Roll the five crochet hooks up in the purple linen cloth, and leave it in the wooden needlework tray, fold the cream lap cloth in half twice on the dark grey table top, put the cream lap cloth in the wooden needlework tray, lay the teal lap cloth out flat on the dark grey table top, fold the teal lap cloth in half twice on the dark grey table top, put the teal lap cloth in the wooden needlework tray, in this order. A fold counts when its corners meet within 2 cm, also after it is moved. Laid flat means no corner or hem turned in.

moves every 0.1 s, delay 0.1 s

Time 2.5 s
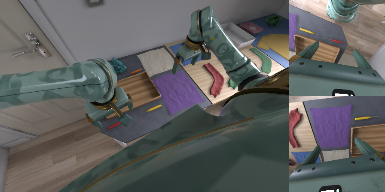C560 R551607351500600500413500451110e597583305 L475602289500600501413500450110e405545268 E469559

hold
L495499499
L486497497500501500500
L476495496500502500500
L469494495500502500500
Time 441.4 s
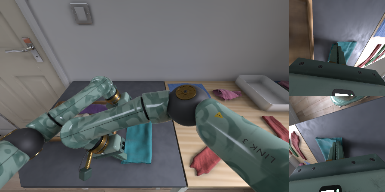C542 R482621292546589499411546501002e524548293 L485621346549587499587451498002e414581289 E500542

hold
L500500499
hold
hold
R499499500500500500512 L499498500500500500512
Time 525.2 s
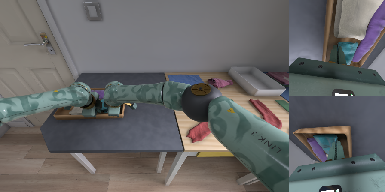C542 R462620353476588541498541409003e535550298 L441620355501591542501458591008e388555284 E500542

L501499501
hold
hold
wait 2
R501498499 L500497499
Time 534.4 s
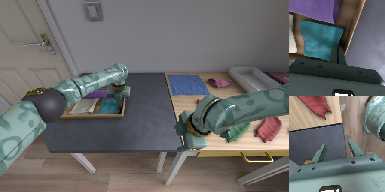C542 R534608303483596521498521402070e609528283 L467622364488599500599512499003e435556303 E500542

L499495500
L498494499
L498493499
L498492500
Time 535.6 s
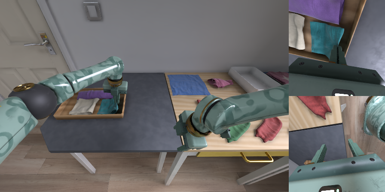C542 R534608303483596521498521402070e609528283 L464613364490599500599510499003e430552303 E500542

L499495500500500499500
hold
hold
hold
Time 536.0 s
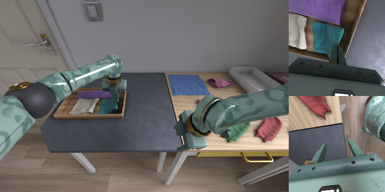C542 R534608303483596521498521402070e609528283 L464612364491600500600509499003e429551303 E500542

L500499499
L498496499500500499500
L496493499
L495490499500500498500
L495488499500500497500
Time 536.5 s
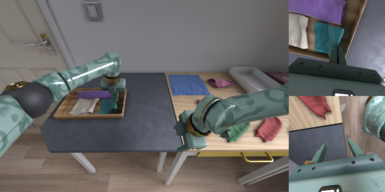C542 R534608303483596521498521402070e609528283 L463610364492600500600508499003e428551303 E500542

L494486499500501497500
L493485499500501498500
L494485499500500498500
L495485499
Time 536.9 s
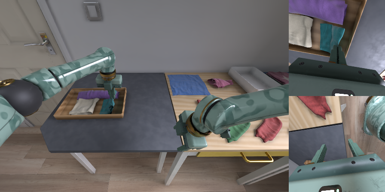C542 R534608303483596521498521402070e609528283 L460604364496600500600504498003e423549303 E500542

L495485499500500498500
L495485499
L496485498500500498500
L497485498
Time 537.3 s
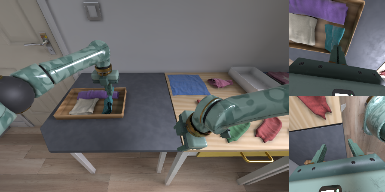C542 R534608303483596521498521402070e610528283 L458598364499600500600501498003e420546302 E500542

L498485498
L499484498500499499500
L501484497e498488500
L503485497500498500500
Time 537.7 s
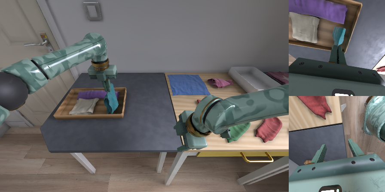C542 R534608303483596521498521402070e609528283 L457592363500600500600500499003e418543302 E500542

L504485497
L504486496499499500500
L503488497499499500500
L502491498500499500500
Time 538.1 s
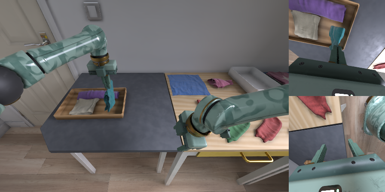C542 R534608303483596521498521402070e609528283 L459586362500600500600500501003e418538302 E500542

L501495498
L500498499
hold
hold
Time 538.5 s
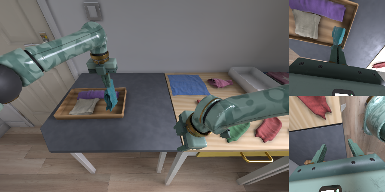C542 R534608303483596521498521402070e609528283 L459584362500600500600500501003e418537302 E500542

hold
hold
hold
hold
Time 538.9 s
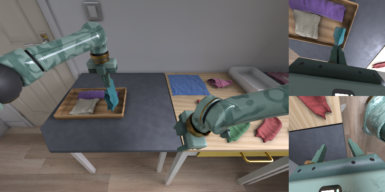C542 R534608303483596521498521402070e609528283 L459584362500600500600500501003e418537302 E500542

hold
hold
hold
hold
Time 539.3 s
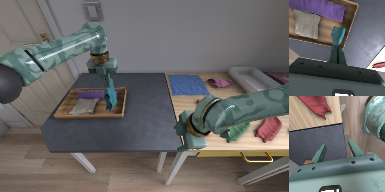C542 R534608303483596521498521402070e609528283 L459584362500600500600500501003e418537302 E500542

hold
hold
hold
hold
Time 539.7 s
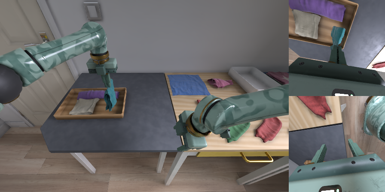C542 R534608303483596521498521402070e609528283 L459584362500600500600500501003e418537302 E500542

hold
hold
hold
L504499495500497500500
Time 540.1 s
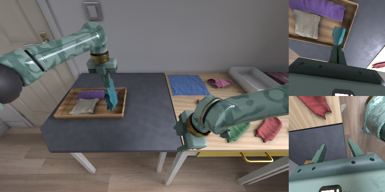C542 R534608303483596521498521402070e609528283 L459584362500600500600500501003e418537302 E500542

L507498491500494500500
L510498487500492500500
L513498484500491500500
L514498482499490500500
